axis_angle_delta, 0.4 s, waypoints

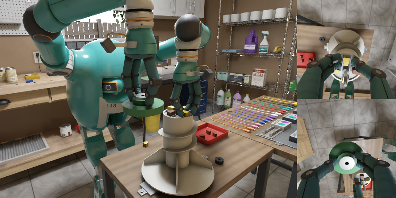R 625 -167 333, -1 0 -100, -100 0 1, 39, tips 0 -29 145, 12 27 146, -12 29 146. L 584 12 249, 0 0 -100, 5 -100 0, 22, tips 0 20 146, 12 -21 146, -12 -19 146. Base. Camera 993 -393 459, -80 53 -29, 56 83 -3

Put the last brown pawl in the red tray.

right position: 0.0 0.0 0.0; gripper: 2.4; thumb: 0.0 2.7 -1.0; index: 0.0 -1.7 -0.5; middle: 0.0 -2.3 -0.8
left position: 0.0 0.0 0.6; gripper: 2.5; thumb: 0.0 0.2 0.0; index: 0.0 0.0 0.0; middle: 0.0 -0.2 0.0
base: 0.0 0.0 0.0
